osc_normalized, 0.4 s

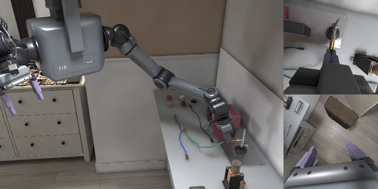R 354 -282 539, 23 17 -96, 30 -95 -9, 94. L 544 587 135, 16 32 -94, 88 -48 -2, 5. Base. Camera 1225 -343 962, -76 46 -46, 53 85 -3

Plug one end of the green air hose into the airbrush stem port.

[0.000, 0.000, 0.000, 0.000, 0.000, 0.000, -1.00, -0.062, -0.123, -0.049, -0.074, 0.048, -0.005, 0.99, 0.004, 0.006, 0.001]
